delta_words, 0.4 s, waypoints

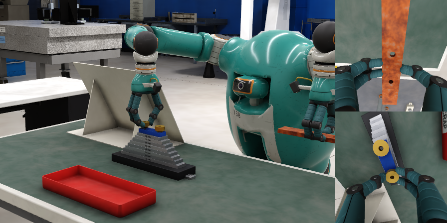R -63 362 1519, 0 100 1, -84 0 -54, 17, tips 0 -17 144, 12 16 146, -12 17 146. L 359 316 1167, 0 100 0, 64 0 77, 30, tips 0 25 129, 12 -22 130, -12 -22 130. Base. Camera 499, 0 21 98, 100 -1 0

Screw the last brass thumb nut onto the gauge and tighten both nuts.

R near 1 cw 56 close 15t500515494i500489497m500489497 L up 2 away 1 close 15t500477485i500519490m500519490 B500500500
